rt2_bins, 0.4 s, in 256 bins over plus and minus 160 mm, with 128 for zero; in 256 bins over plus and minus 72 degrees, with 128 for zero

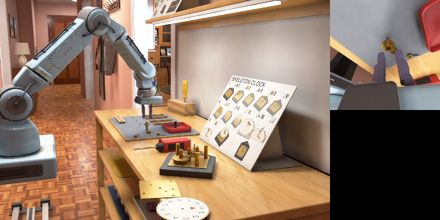R 575 177 81, 1 0 -100, 93 -36 1, 19. Base. Camera 171 -1254 387, 32 93 -19, 94 -33 0

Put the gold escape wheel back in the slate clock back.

0 129 128 110 128 128 128 189 128 128 128
